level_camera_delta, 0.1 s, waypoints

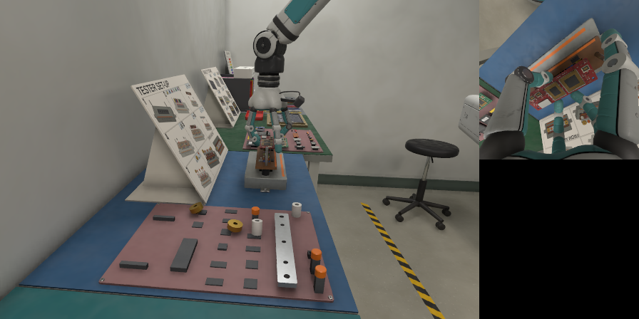R 80 224 832, 1 100 -1, -100 1 8, 44, tips 0 -31 146, 95 -31 142, 17 24 146, -18 23 146, -96 -31 142. Camera 322, 1 32 95, 100 -2 0

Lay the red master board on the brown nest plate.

R500517500501500501485t500506498i500500500m498497499r501496498l500500500
